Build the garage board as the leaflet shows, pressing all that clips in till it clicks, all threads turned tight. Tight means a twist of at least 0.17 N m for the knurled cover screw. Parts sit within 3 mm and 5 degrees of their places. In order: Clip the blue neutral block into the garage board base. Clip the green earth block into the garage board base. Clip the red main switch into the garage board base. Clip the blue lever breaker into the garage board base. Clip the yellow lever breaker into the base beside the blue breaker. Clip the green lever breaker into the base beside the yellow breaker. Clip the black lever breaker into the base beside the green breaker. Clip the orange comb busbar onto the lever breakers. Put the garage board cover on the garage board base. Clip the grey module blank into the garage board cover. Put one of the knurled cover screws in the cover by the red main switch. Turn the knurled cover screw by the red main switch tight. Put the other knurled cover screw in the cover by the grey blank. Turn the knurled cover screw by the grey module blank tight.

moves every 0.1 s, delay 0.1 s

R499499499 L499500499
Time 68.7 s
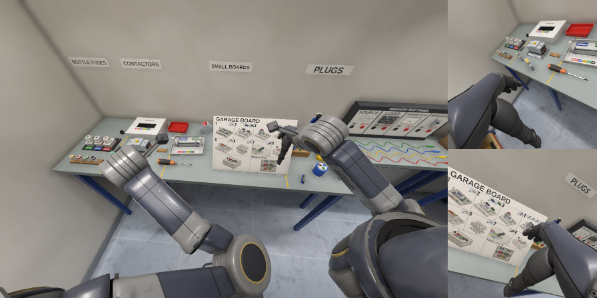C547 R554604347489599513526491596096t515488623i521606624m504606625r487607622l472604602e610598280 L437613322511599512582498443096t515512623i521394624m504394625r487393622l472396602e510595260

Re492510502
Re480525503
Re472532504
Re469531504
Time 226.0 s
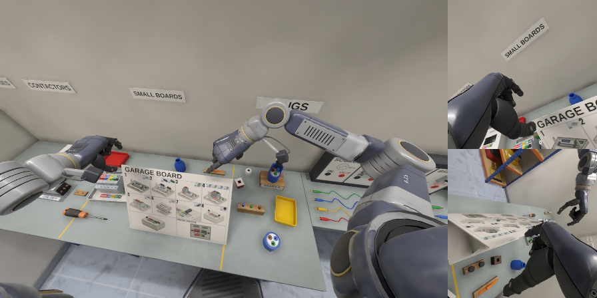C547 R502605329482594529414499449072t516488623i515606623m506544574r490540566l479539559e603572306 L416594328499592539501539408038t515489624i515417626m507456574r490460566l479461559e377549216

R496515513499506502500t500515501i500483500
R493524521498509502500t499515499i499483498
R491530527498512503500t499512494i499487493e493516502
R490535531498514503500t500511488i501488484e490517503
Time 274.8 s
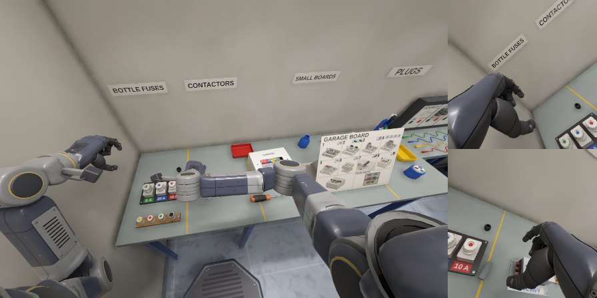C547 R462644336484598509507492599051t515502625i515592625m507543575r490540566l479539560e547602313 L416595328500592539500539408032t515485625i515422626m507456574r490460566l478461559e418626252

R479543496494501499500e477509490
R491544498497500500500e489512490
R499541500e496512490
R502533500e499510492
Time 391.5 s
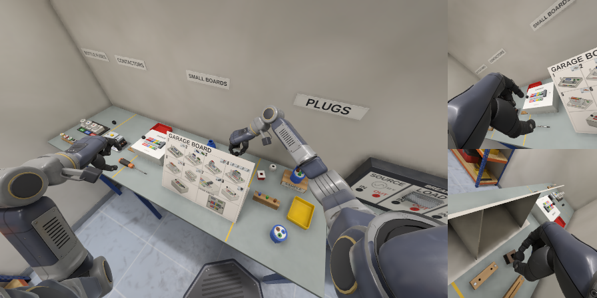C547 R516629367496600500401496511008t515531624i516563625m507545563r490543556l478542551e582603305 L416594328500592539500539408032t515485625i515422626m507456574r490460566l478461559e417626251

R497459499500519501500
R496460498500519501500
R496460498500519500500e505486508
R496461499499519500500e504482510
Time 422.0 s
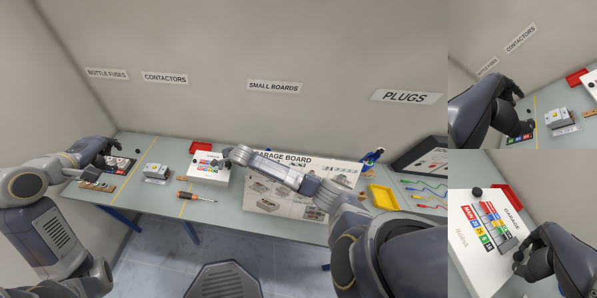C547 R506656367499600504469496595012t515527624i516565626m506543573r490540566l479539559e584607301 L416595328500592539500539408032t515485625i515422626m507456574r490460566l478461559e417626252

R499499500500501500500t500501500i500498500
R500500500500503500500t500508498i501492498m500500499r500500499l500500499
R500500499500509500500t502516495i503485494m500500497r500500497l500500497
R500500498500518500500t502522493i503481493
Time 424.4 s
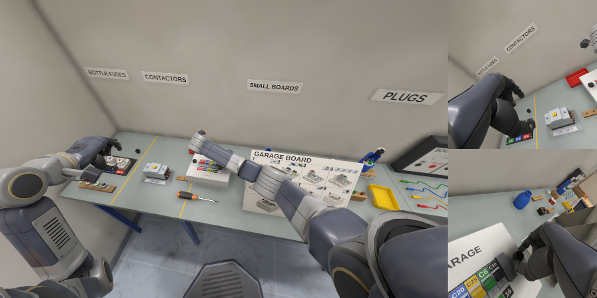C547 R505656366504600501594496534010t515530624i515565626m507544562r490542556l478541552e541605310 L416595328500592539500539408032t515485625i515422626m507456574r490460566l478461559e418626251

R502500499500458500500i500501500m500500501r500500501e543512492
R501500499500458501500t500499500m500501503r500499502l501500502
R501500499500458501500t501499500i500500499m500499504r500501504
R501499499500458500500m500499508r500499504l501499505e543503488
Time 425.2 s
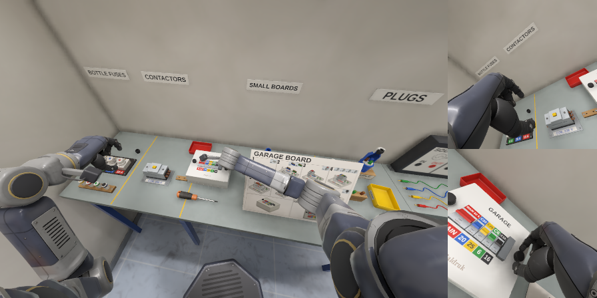C547 R505656366500600504490496599013t515527624i515567625m507544570r490541562l479540557e579610301 L416595328500592539500539408032t515485625i515422626m507456574r490460566l478461559e418626251

R501499500500483500500m500500502r500500502
R500499500500494500500m499500502r500500502l500500501
Rm499500502r500500502
R501499500m500500502l500499501
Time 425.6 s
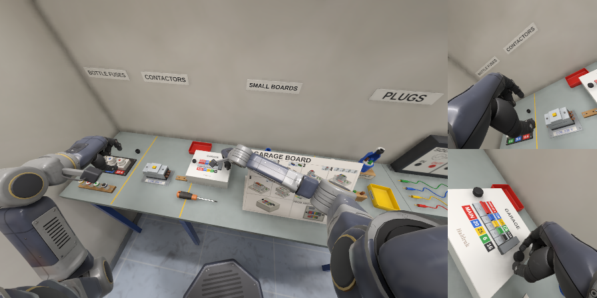C547 R505656366499600503469496595012t515527624i515567625m507543572r490541564l478540559e582609300 L415595328500592539500539408032t515485625i515422626m507456574r490460566l478461559e417627251

Rt500504500i500497500
Rt500505500i500496500
R501500501i500496500
R501500501t500499500i500498500
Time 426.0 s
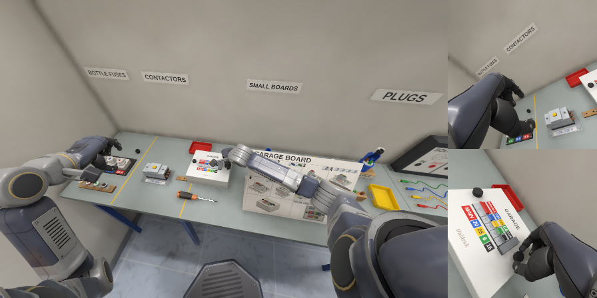C547 R505656366499600503469497595009t515530624i515565625m507543574r490541565l478539560e583608300 L416595328500592539500539408032t515485625i515422626m507456574r490460566l478461559e417627251

R501500501500502500500t501507498i501494498l501500499
R501500500500510500500t501516495i502488496m500500497r500500497l501500497
R500500498501518500500t502522493i503482494e487505503
R499500498501529500500i503484494m500500497r500500497l501500497
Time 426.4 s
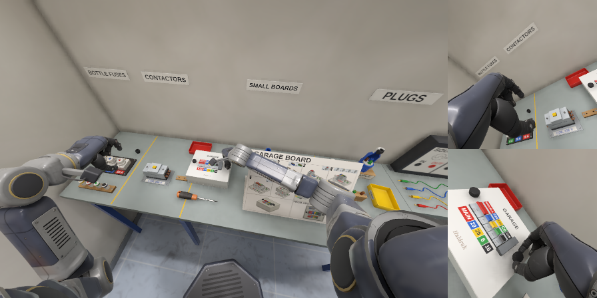C547 R505656367499600503475497597008t515529624i516562625m507543573r490541565l479539559e581609300 L416595328500592539500539408032t515485624i515422626m507456574r490460566l478461559e417627252

R499500499500538500500i503483494m500500497r500500497l501501497
R499500499500542500500m500500497e459502513
R499500498500543499500t505520494m500500497r500500497l500500498
R499500498500543499500m500500497r500500497l500500498
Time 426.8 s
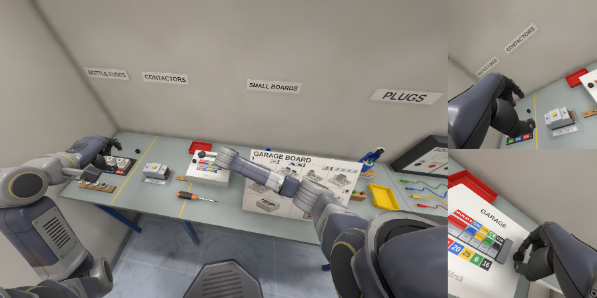C547 R505657367500600503527497596007t513531624i517561625m507543569r490540561l479540555e568612304 L416595328500592539500539408032t515485624i515422626m507456574r490460566l478461559e417626252

R498500499500543500500e454491514
R498500499500543500500t506519494m500500497r499501498l500501498
R498500499500542499500
R499500498500537500500
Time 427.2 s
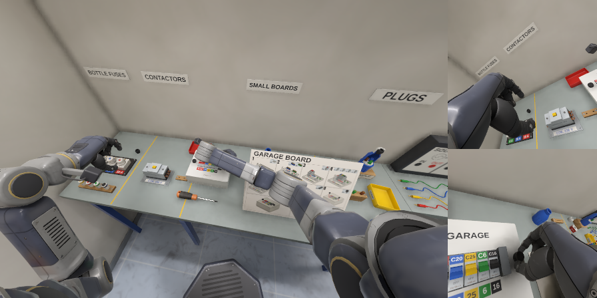C547 R505656367503600502580496560006t513531624i517562625m507543566r490541558l479540553e549608309 L416594328500592539500539408032t515485625i515422626m507456574r490460566l478461559e417626252

R499500498500530500500t507519494m500501498r500501499l500501499
R499500498499517500500
hold
R500500499500501501500t506518494i502483494m500501499r500501499
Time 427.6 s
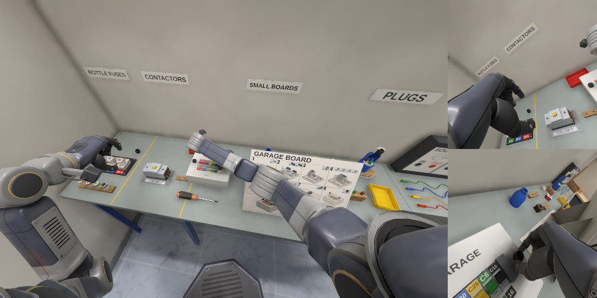C547 R505657366504600501598496521006t514532624i516563625m507544563r490542557l478541551e536603310 L416595328500592539500539408032t515485625i515422626m507456574r490460566l478461559e418626252

hold
R499500499
Rt504514496i501486496
R501499499t501504499i500495499
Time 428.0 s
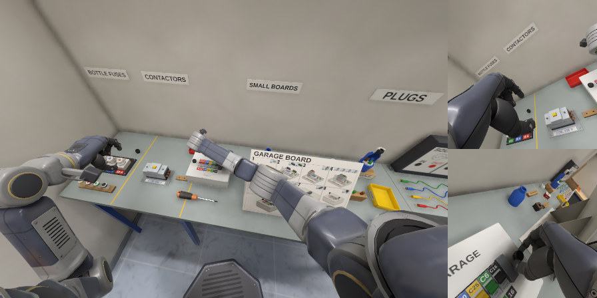C547 R505656366504600501598496520007t515532624i516563625m507545562r490543556l478541551e536603311 L416594328500592539500539408032t515485624i515422626m507456574r490460566l478461559e417626252

R502499499500498500500t500499500i501500500
R502499499500491500500t500497500i501502500
R501499499500482500500e519506499
R501499499500470500500
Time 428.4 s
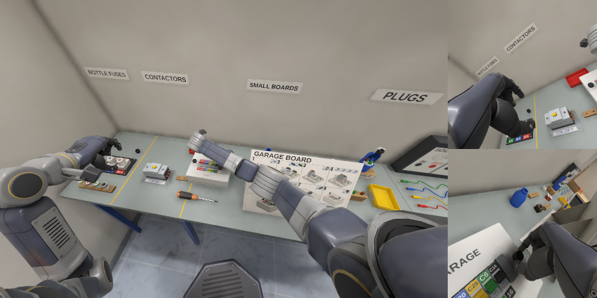C547 R505656366504600501597496526009t515531624i516565626m507545562r490543556l478541551e538604310 L416595328500592539500539408032t515485625i515422626m507456574r490460566l478461559e418626251

R501500499500461501500
R502500498500458501500
R501500499500458500500e543509490
R501500499500458500500
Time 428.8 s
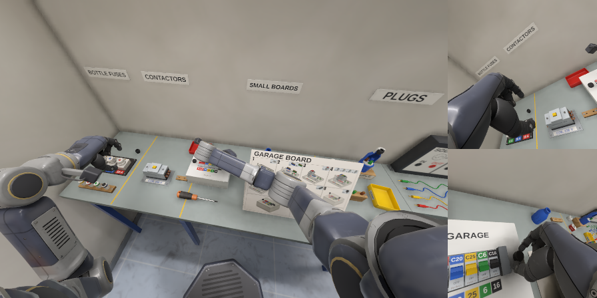C547 R505656366502600503570496571011t515529624i517566625m507545562r490543556l478541551e554610307 L416595328500592539500539408032t515485624i515422626m507456574r490460566l478461559e418626251

R501500499500458500500t500498500m500499503r500499502l500499502e542503488
R501499499500457500500
R501499499500458500500
R501500499500463501500r500500501e532493492
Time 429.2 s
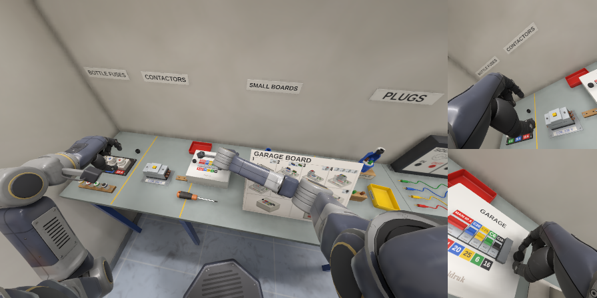C547 R505656366501600504513496599012t515528624i517566625m507544564r490542558l478540552e572612302 L416595328500592539500539408032t515485625i515422626m507456574r490460566l478461559e418626251

R501499500500470501500
R501499500500483500500
R500499500500494500500
hold
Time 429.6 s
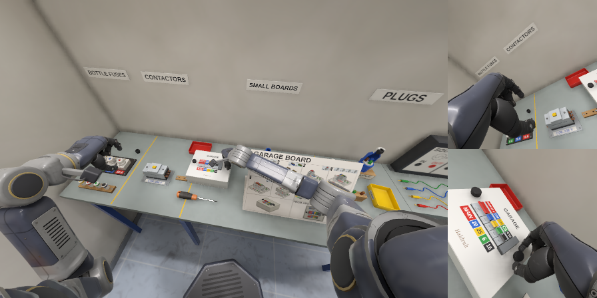C547 R505656366499600504470496595013t515527624i517566625m507544565r490542559l478540553e582609300 L415595328500592539500539408032t515485625i515422626m507456574r490460566l478461559e417626251

Ri499500500m500500502r500499502l501500501
Rt500503500i499497500m499499509r500499508l501499507
Rt500504500i499496500r500499507
R501500500t500504500i500495500
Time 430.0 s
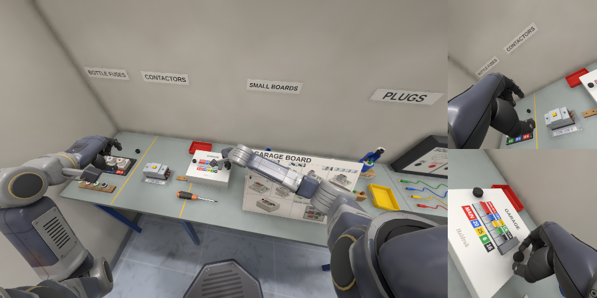C547 R505656366499600504469496595010t515529624i516565626m506543570r490540563l479539557e583609300 L416595328500592539500539408032t515485625i515422626m507456574r490460566l478461559e417626252

R501500501500501500500t500499500i500498500l500500501
R501500500500503500500t501507498i501492497m500501500r500500499l500500499
R501500499500509500500t501516495i502486495m500500497r500500497l500500497
R500500498500518500500t502521493i503482493
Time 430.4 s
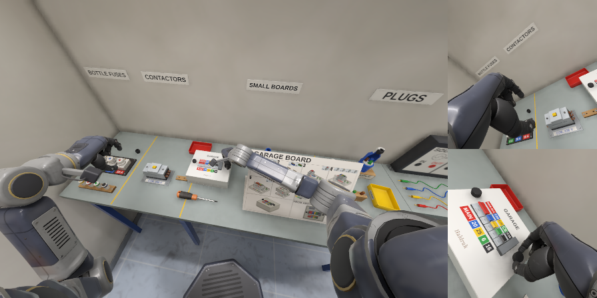C547 R505656367499600504471496596009t515529624i516562625m506543574r490540566l479539559e582609300 L416595328500592539500539408032t515485624i515422626m507456574r490460566l478461559e417626252

R499500498500529500500m500500497r500500497l501500497e476507506
R499500498500538500500m500500497r500500497
R499500498500542500500m500500497l501501498
R498500498500543499500m500500497r500500497l500500498e457497515
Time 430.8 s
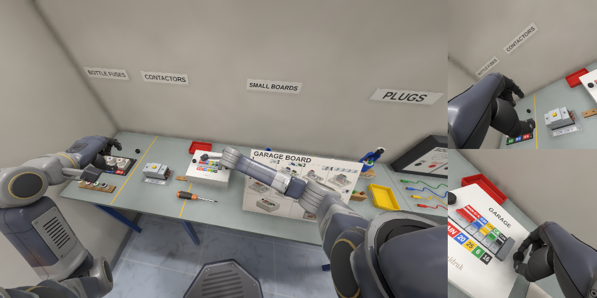C547 R505656366500600503519497598007t513531624i517562625m506543570r490540561l479539556e568613303 L415594328500592539500539408032t515485625i515422626m507456574r490460566l478461559e417626252

R498500498500543499500
R498500498500543499500t505518494m500500497r500501497l500500498
R498500498500542500500
R498500498500541500500m500500497l500501498e456483511
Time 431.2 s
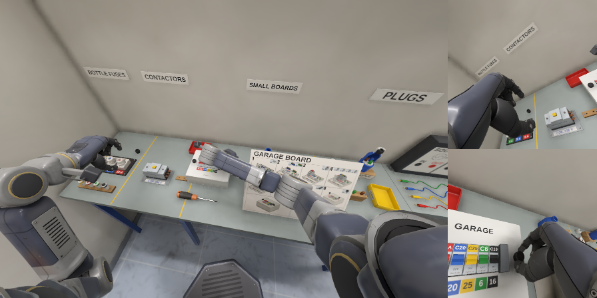C547 R505657366503600503569496572006t513531623i517562625m506544567r490540559l479539554e553610307 L416594328500592539500539408032t515485625i515422626m507456574r490460566l478461559e417626252

R499499498500537500500t506518494m500501498r499501498
R499499498500531500500
R499499498499518500500
Rt505517495m500501499r500502499l500501499
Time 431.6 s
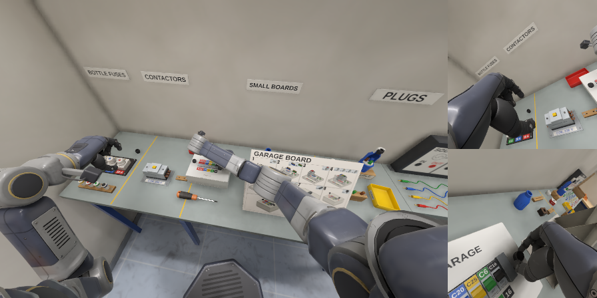C547 R505657366504600501597496525007t514532623i517562625m506544564r490542557l479540552e538604310 L416595328500592539500539408032t515485625i515422626m507456574r490460566l478461559e418626251

R499499498500501501500
hold
hold
R500499499t503513496i501485495
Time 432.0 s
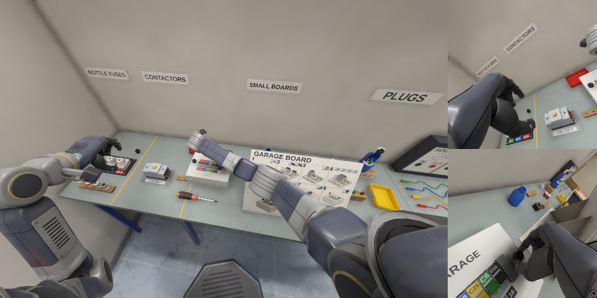C547 R505657366504600501598496519007t515532624i517563625m506545563r490543556l478541551e536603310 L416595328500592539500539408032t515485625i515422626m507456574r490460566l478461559e417626251

R501499499500498501500t501504499i500495499
R501499499500490501500t500499500i500501500
R501499499500481500500t500498500i501502500
R501499499500470500500t500498500
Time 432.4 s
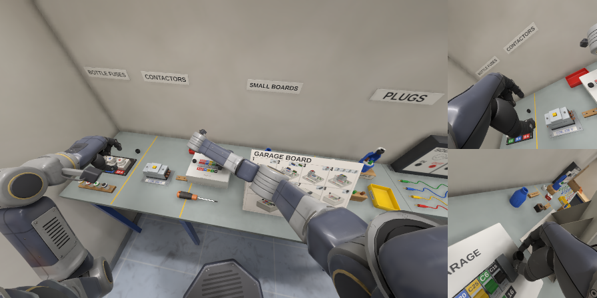C547 R505656366504600501597496526008t515531624i516564626m506545563r490543556l478541551e538604310 L416595328500592539500539408032t515485625i515422626m507456574r490460566l478461559e418626251

R501500499500462500500e538513494
R501500498500458500500
R501500498500457500500
R501500499500458501500e543508488
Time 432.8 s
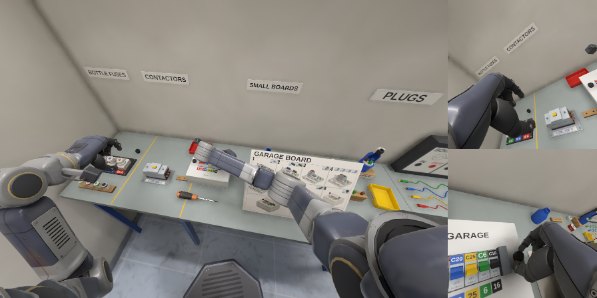C547 R505656366503600503570496571011t515529624i517566625m506545563r490543556l478541551e553610307 L416595328500592539500539408032t515485624i515422626m507456574r490460566l478461559e418626251

R501500499500458501500
R501499499500457500500
R501499499500458500500e538496489
R501499499500463500500
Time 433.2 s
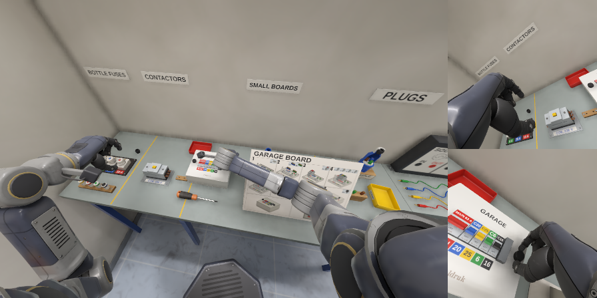C547 R505656366501600504513496599011t515529624i517566625m506545563r490543556l478541551e572613301 L416594328500592539500539408032t515485625i515422626m507456574r490460566l478461559e417626252

R501499500500470501500
R500499500500483501500
R500499500500494500500
hold
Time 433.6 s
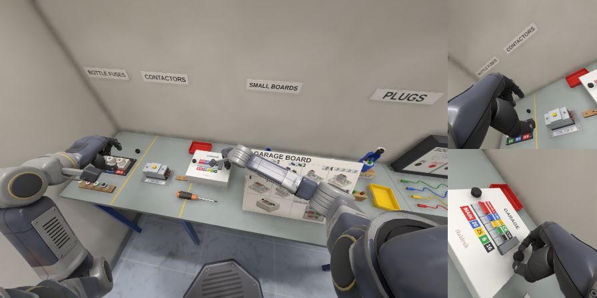C547 R505656366499600504470496595011t515529624i517565625m506545563r490543556l478541551e582610299 L415594328500592539500539408032t515485625i515422626m507456574r490460566l478461559e417626252

hold
R501500500t500503501i499497500m500498511r500497510l501498509
hold
R501499500500501500500t500499500i499496500
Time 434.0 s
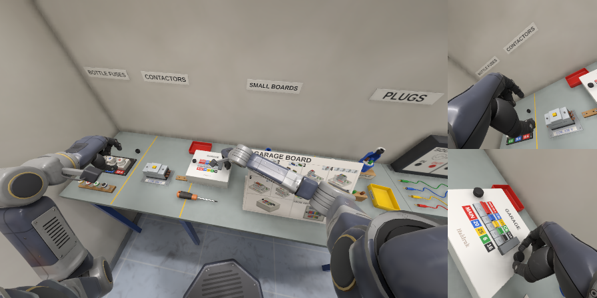C547 R505656366499600504469496595010t515529624i517565625m506544565r490542558l478541553e582610299 L416594328500592539500539408032t515485624i515422626m507456574r490460566l478461559e417626252

R501500500500503500500t500504499i500497499
R501500500500509500500t501512496i501490496m500501499r500500499l500500498
R501500499500518500500t501520494i502484494m500500497r500500497e487504503
R500500498500529500500t501521493i502483494
